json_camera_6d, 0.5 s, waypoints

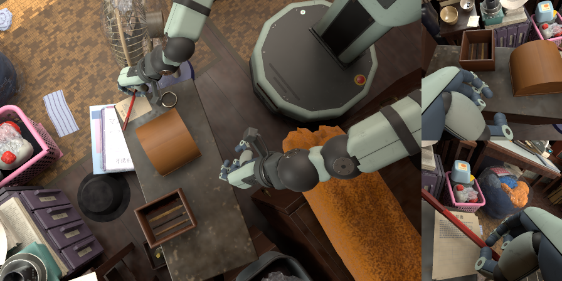R -211 -127 924, -6 38 92, -98 -21 2, 0, tips 15 29 91, 16 44 92, 5 38 53, -8 36 47. L 46 29 720, -20 -50 84, 55 -77 -33, 15, tips 14 -20 90, 14 -59 92, 6 -36 63, -8 -34 55. Camera 917, 0 -12 -99
{"right": {"position": [-0.211, -0.127, 0.924], "rotation": [-0.204, 0.901, -0.384, -0.977, -0.212, 0.021], "gripper": 0.000, "thumb": [0.015, 0.029, 0.091], "index": [0.016, 0.044, 0.092], "middle": [0.005, 0.038, 0.053], "ring": [-0.008, 0.036, 0.047]}, "left": {"position": [0.046, 0.029, 0.720], "rotation": [-0.809, -0.398, -0.433, 0.553, -0.766, -0.327], "gripper": 0.015, "thumb": [0.014, -0.020, 0.090], "index": [0.014, -0.059, 0.092], "middle": [0.006, -0.036, 0.063], "ring": [-0.008, -0.034, 0.055]}}

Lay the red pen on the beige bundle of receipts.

{"right": {"position": [-0.211, -0.126, 0.935], "rotation": [-0.194, 0.897, -0.396, -0.979, -0.204, 0.018], "gripper": 0.000, "thumb": [0.015, 0.035, 0.088], "index": [0.017, 0.038, 0.089], "middle": [0.005, 0.038, 0.053], "ring": [-0.008, 0.035, 0.047]}, "left": {"position": [0.046, 0.029, 0.720], "rotation": [-0.810, -0.394, -0.435, 0.550, -0.768, -0.329], "gripper": 0.015, "thumb": [0.014, -0.020, 0.090], "index": [0.014, -0.059, 0.092], "middle": [0.006, -0.037, 0.062], "ring": [-0.008, -0.034, 0.055]}}
